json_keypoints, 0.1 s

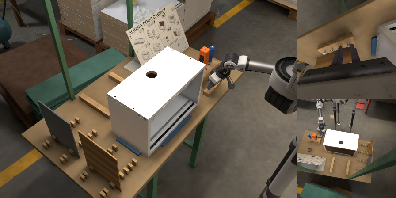R 607 -256 57, 33 -5 -94, 16 99 0, 23. Base. Camera 176 815 1114, 43 -54 -72, -78 -63 1
{"arm": {"points": [567.2, -250.1, 170.5, 603.5, -277.5, 57.4, 610.6, -235.2, 57.5]}, "base": [0.0, 0.0, 0.000]}

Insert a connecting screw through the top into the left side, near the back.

{"arm": {"points": [573.6, -243.2, 165.2, 610.3, -271.7, 52.5, 617.7, -229.4, 52.4]}}
